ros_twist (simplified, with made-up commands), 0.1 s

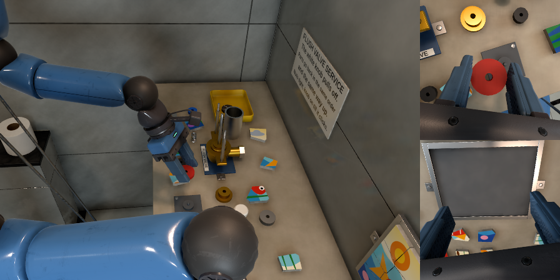R 327 -324 198, 0 0 -100, 0 100 0, 94. L 389 45 104, 39 -30 -87, -60 -80 0, 43. Base. Camera 253 -473 722, 25 68 -69, 96 -29 6

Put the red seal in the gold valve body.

right_twist: {linear: {x: 0.000, y: 0.000, z: 0.000}, angular: {x: 0.00, y: 0.00, z: 0.00}}
right_gripper: {position: 0.094}
left_twist: {linear: {x: 0.087, y: 0.153, z: 0.151}, angular: {x: 0.00, y: 0.04, z: 0.37}}
left_gripper: {position: 0.032}
cmd_vel: {linear: {x: 0.000, y: 0.000}, angular: {z: 0.00}}
